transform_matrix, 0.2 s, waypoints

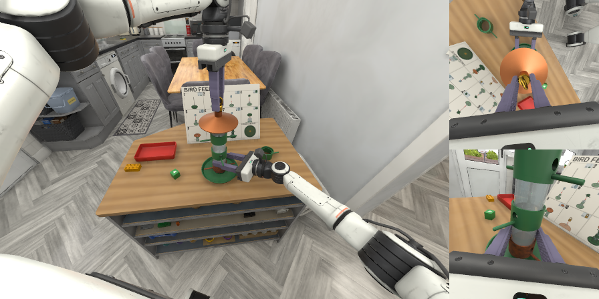R 588 167 793, 26 93 -25, 96 -27 0, 55. L 587 168 1046, 0 0 -100, -100 6 0, 27. Head 16 42. Camera 151 23 1264, 72 20 -67, 27 -96 0
right matrix: 0.070 0.963 0.260 0.588 0.242 -0.269 0.932 0.167 0.968 -0.002 -0.252 0.793; gripper: 0.055
left matrix: -0.055 -0.998 0.000 0.587 -0.998 0.055 0.002 0.168 -0.002 0.000 -1.000 1.046; gripper: 0.027
head: 0.272 0.733

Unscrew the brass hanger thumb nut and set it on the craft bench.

right matrix: 0.071 0.963 0.260 0.589 0.245 -0.269 0.931 0.167 0.967 -0.003 -0.255 0.793; gripper: 0.044
left matrix: 0.396 -0.918 -0.001 0.587 -0.918 -0.396 0.002 0.166 -0.002 0.000 -1.000 1.049; gripper: 0.015
